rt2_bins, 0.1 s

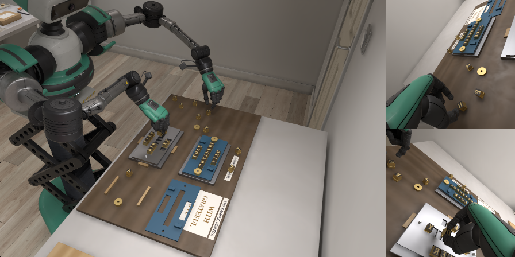R 438 18 75, -1 0 -100, 100 -4 -1, 3, tips 15 35 124, 16 60 125, 7 45 63, -10 42 56, -22 42 51. L 556 269 65, 0 0 -100, -82 57 0, 10, tips 15 -29 124, 15 -65 126, 6 -43 74, -10 -40 66, -22 -39 60. Base. Camera 859 -797 832, -26 73 -63, 93 36 3

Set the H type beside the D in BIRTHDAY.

0 128 128 126 128 128 128 255 128 128 128 128 128 128 128 128 128 128 128 128 128 128 128 128 127 126 128 128 128 226 128 128 128 128 128 128 128 128 128 128 128 128 128 128 128 128 128 128
